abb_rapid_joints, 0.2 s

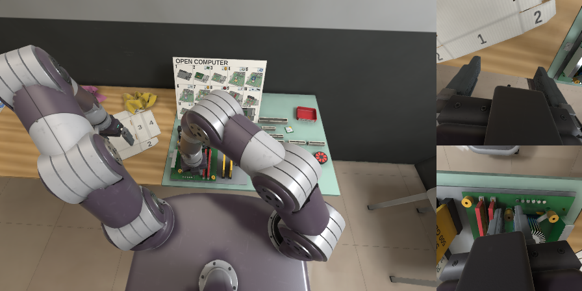R joints -52 41 29 92 0 18 -141, 295 112 45, -1 0 -100, -23 97 0, 21. L joints 37 26 26 97 0 31 -37, 369 426 152, 1 0 -100, 0 -100 0, 94. Torso joints 807. Base. Camera 7 7 809, 48 2 -88, 5 -100 0
T_ROB_R: MoveAbsJ [-51.9,41.1,28.7,92.4,0.3,18.0,-141.5], vmax, fine, tool0;
T_ROB_R: g_MoveTo 20.6;
T_ROB_L: MoveAbsJ [37.4,25.8,25.7,97.1,0.1,31.0,-37.5], vmax, fine, tool0;
T_ROB_L: g_MoveTo 94.0;
Set_torso [807.3];
Set_base [0.0,0.0,0.0];

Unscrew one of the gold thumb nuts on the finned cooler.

T_ROB_R: MoveAbsJ [-52.1,41.0,28.9,92.4,-0.6,17.8,-112.0], vmax, fine, tool0;
Set_base [0.1,-0.1,0.0];
